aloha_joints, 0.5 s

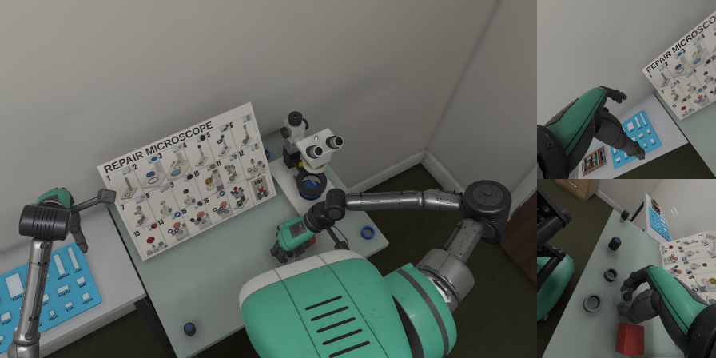R joints 113 75 -117 130 101 -42 -32, 380 -143 32, 0 0 -100, 21 98 0, 22, tips 15 30 124, 23 67 125, 6 67 125, -10 41 57, -21 40 52. L joints 102 61 -51 101 74 -99 33, 540 296 341, 0 0 -100, -100 0 0, 96, tips 15 12 123, 23 -106 124, 6 -106 125, -10 -40 70, -21 -38 65. Torso joints 177. Base. Camera -44 184 1229, 47 -27 -84, -48 -88 2
[1.788, 1.063, -0.887, 1.767, 1.300, -1.728, 0.579, 1.00, 0.015, 0.012, 0.123, 0.023, -0.106, 0.124, 0.006, -0.106, 0.125, -0.010, -0.040, 0.070, -0.021, -0.038, 0.065, 1.971, 1.301, -2.048, 2.277, 1.757, -0.731, -0.566, 0.23, 0.015, 0.030, 0.124, 0.023, 0.067, 0.125, 0.006, 0.067, 0.125, -0.010, 0.041, 0.057, -0.021, 0.040, 0.052, 0.177, 0.000, 0.000, 0.000]

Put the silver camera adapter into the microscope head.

[1.782, 1.054, -0.878, 1.777, 1.315, -1.725, 0.613, 0.82, 0.015, 0.000, 0.126, 0.023, -0.096, 0.127, 0.006, -0.098, 0.126, -0.010, -0.040, 0.066, -0.021, -0.040, 0.059, 1.984, 1.310, -2.035, 2.286, 1.768, -0.751, -0.559, 0.07, 0.016, 0.039, 0.121, 0.023, 0.062, 0.124, 0.006, 0.062, 0.123, -0.010, 0.042, 0.056, -0.021, 0.040, 0.052, 0.178, 0.000, 0.000, 0.000]
